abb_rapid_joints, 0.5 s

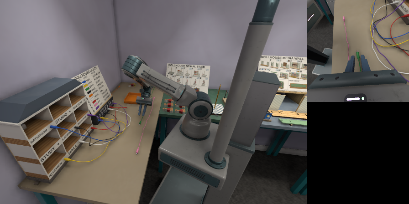R joints -21 62 -58 114 -111 -96 -4, 441 -26 859, -19 67 -72, 96 28 0, 19. Torso joints 516. Base. Camera -57 652 1426, 45 -75 -49, -86 -52 2
MoveAbsJ [-21.0,61.9,-58.0,114.1,-110.9,-96.0,-3.7], vmax, fine, tool0;
g_MoveTo 18.6;
Set_torso [515.6];
Set_base [0.0,0.0,0.0];

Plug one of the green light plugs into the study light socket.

MoveAbsJ [-22.2,62.9,-56.2,115.5,-109.2,-94.2,-4.6], vmax, fine, tool0;
Set_base [0.1,0.0,0.0];
